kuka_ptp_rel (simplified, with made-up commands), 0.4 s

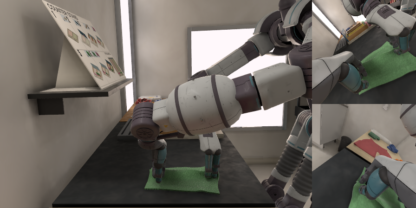R joints 75 0 -92 86 60 -49 -2, 472 385 29, 0 1 -100, 0 100 1, 1, tips 22 36 153, 31 57 153, 7 57 153. L joints 72 61 -73 76 117 -68 -89, 655 420 42, 0 -1 -100, 1 100 -1, 13, tips 22 -42 153, 30 -76 154, 6 -75 154. Torso joints 527. Base. Camera 597 1208 434, 7 -98 -18, -100 -7 -4

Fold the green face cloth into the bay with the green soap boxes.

R: GRIP(0.0)
L: PTP_REL {A1 -0.81, A2 -0.68, A3 0.12, A4 -1.08, A5 -0.09, A6 0.39, A7 -0.86}
L: GRIP(3.2)
L: SET_thumb({thumb_x 0.5, thumb_y -1.0, thumb_z -0.3})
L: SET_index({index_x 0.0, index_y 1.7, index_z 0.3})
L: SET_middle({middle_x 0.0, middle_y 1.1, middle_z -0.3})
